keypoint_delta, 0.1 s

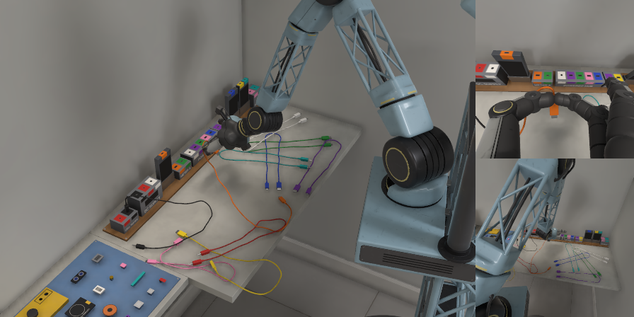R -112 1321 1791, -63 64 44, 55 -3 84, 0, tips 0 -12 158, 30 100 174, 0 7 161, -30 100 174. Base. Camera 2290, -1 61 79, 100 2 0

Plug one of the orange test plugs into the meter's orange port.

R498528522473450519479450525t500516489i500502498m500474481r500502499 B500500500
